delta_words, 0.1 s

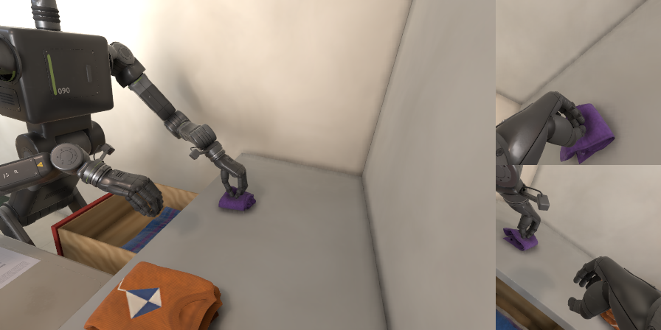R -220 411 605, 44 90 4, 89 -43 -15, 28, tips 15 25 124, 21 68 125, 4 68 125, -12 69 121, -28 71 109. L -4 463 807, 14 99 -5, -95 14 29, 2, tips 15 -39 124, 21 -56 125, 4 -55 125, -13 -51 122, -28 -52 109. Base. Camera 1304, 4 40 92, 100 -9 0

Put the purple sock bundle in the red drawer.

R right 0 close 1t500500500i500500500m500500500r500500500l500500500 L left 21 down 1 near 1 tipaway 0 open 2t500501500i500500500m500499500r500500500l500499500 B500500500
